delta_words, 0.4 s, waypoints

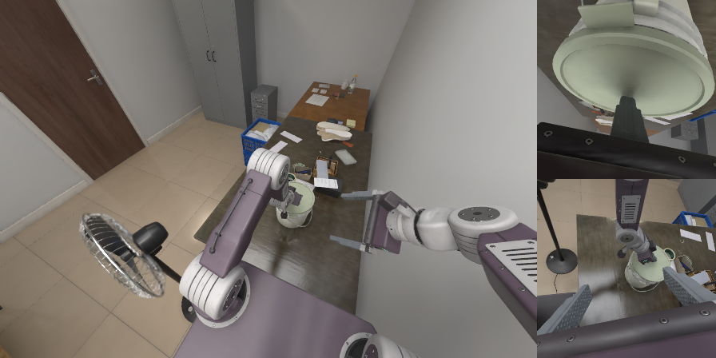R 201 430 259, -41 73 55, 36 -42 83, 110. L 135 729 579, 35 68 65, -88 0 47, 0. Camera 940, 0 73 68, 100 0 0

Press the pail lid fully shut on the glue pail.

R right 0 tipaway 0 L down 2 away 2 tipaway 0
